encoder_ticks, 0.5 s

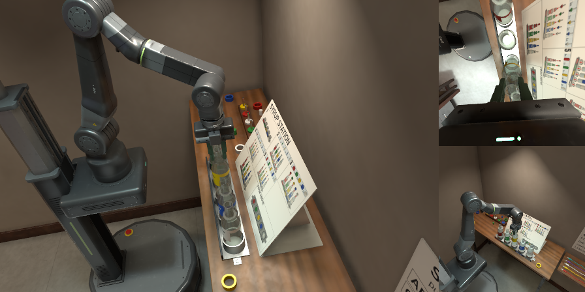R joints 20 25 89 0 65 -106, 457 -216 223, 0 0 -100, 100 -8 0, 27. Torso joints 501. Base. Camera 425 -963 892, 4 76 -65, 98 -15 -11
2278,2336,3063,2049,2791,847,27,501,0,0,2048

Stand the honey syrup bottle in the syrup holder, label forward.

2278,2368,3093,2049,2727,846,0,501,0,0,2048
